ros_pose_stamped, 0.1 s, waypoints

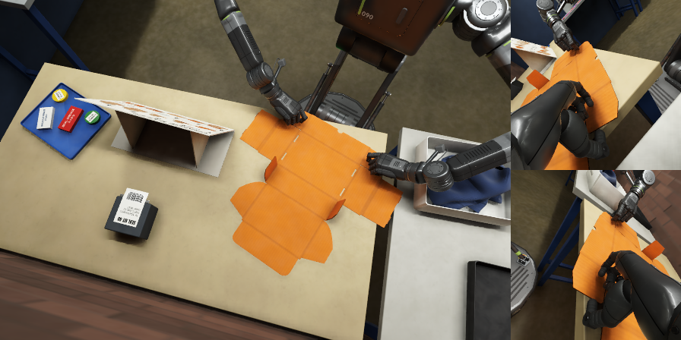R 342 -114 800, 1 15 -99, 2 99 15, 27, tips 16 18 106, 17 76 107, 6 44 74, -10 40 66, -21 39 59. L 349 241 798, -1 -15 -99, 2 99 -15, 28, tips 16 -17 107, 16 -76 108, 6 -44 74, -10 -41 66, -22 -39 60. Base. Camera 866 85 1818, -26 -19 -95, -54 84 -2
right_pose: {position: {x: 0.3425, y: -0.1137, z: 0.8002}, orientation: {x: 0.011, y: 0.997, z: 0.077, w: 0.003}}
right_gripper: {position: 0.0267}
right_thumb: {thumb_x: 0.0160, thumb_y: 0.0180, thumb_z: 0.1063}
right_index: {index_x: 0.0165, index_y: 0.0758, index_z: 0.1075}
right_middle: {middle_x: 0.0061, middle_y: 0.0435, middle_z: 0.0744}
right_ring: {ring_x: -0.0096, ring_y: 0.0398, ring_z: 0.0661}
right_little: {little_x: -0.0211, little_y: 0.0387, little_z: 0.0595}
left_pose: {position: {x: 0.3495, y: 0.2409, z: 0.7977}, orientation: {x: -0.010, y: -0.997, z: 0.076, w: 0.002}}
left_gripper: {position: 0.0281}
left_thumb: {thumb_x: 0.0161, thumb_y: -0.0167, thumb_z: 0.1067}
left_index: {index_x: 0.0165, index_y: -0.0759, index_z: 0.1078}
left_middle: {middle_x: 0.0060, middle_y: -0.0437, middle_z: 0.0742}
left_ring: {ring_x: -0.0096, ring_y: -0.0407, ring_z: 0.0657}
left_little: {little_x: -0.0217, little_y: -0.0390, little_z: 0.0597}
base: {forward: 0.0000, left: 0.0000, turn_left: 0.000}

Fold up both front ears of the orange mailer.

right_pose: {position: {x: 0.3413, y: -0.1031, z: 0.7977}, orientation: {x: 0.010, y: 0.997, z: 0.078, w: 0.004}}
right_gripper: {position: 0.0269}
right_thumb: {thumb_x: 0.0158, thumb_y: 0.0177, thumb_z: 0.1065}
right_index: {index_x: 0.0166, index_y: 0.0759, index_z: 0.1075}
right_middle: {middle_x: 0.0060, middle_y: 0.0436, middle_z: 0.0745}
right_ring: {ring_x: -0.0097, ring_y: 0.0397, ring_z: 0.0663}
right_little: {little_x: -0.0205, little_y: 0.0388, little_z: 0.0588}
left_pose: {position: {x: 0.3495, y: 0.2318, z: 0.7980}, orientation: {x: -0.010, y: -0.997, z: 0.076, w: 0.003}}
left_gripper: {position: 0.0271}
left_thumb: {thumb_x: 0.0157, thumb_y: -0.0173, thumb_z: 0.1065}
left_index: {index_x: 0.0165, index_y: -0.0760, index_z: 0.1078}
left_middle: {middle_x: 0.0060, middle_y: -0.0437, middle_z: 0.0743}
left_ring: {ring_x: -0.0096, ring_y: -0.0407, ring_z: 0.0658}
left_little: {little_x: -0.0215, little_y: -0.0390, little_z: 0.0598}
base: {forward: -0.0001, left: 0.0005, turn_left: 0.000}
